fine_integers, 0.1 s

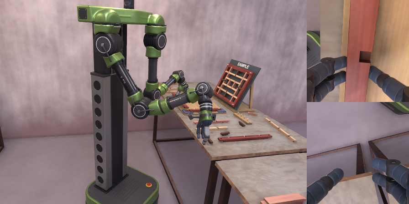R 611 -130 149, 0 0 -100, -60 80 0, 39, tips 0 -29 145, 12 27 147, -12 27 147. L 145 590 40, -10 -5 -99, 69 71 -10, 24, tips 0 21 145, 12 -21 147, -12 -21 147. Base. Camera 902 -1075 677, -50 80 -34, 84 54 5
61078,-12991,14873,9908,-29780,-57,3869,0,-2860,14539,1152,2719,14668,-1151,2719,14668,14530,59004,4049,-11545,-28370,1265,2402,0,2056,14528,1152,-2058,14662,-1152,-2055,14665,0,0,0

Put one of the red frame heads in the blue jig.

61082,-13018,14866,9913,-29795,-59,3897,0,-2887,14544,1151,2698,14662,-1152,2698,14662,15684,58332,4273,-11692,-28381,1212,935,0,111,13799,1151,-102,13889,-1152,-188,13976,4,-15,-1
